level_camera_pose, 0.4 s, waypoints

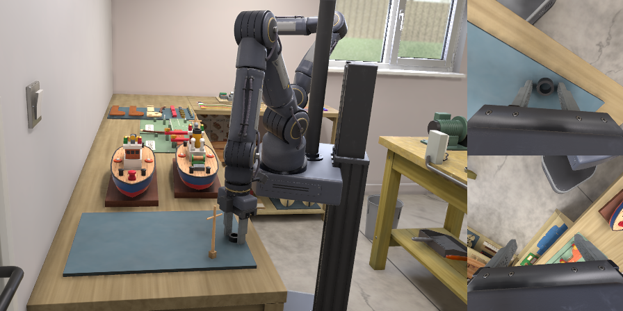R 117 238 2000, 0 100 0, -57 -1 -82, 110. L 35 539 1092, 0 100 0, 60 0 -80, 48. Base. Camera 563, 2 28 96, 100 -6 0
R529560750500600500443499418110 L509635523500600500560500420048 B500500500

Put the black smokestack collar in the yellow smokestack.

L509635523500600500560500420001
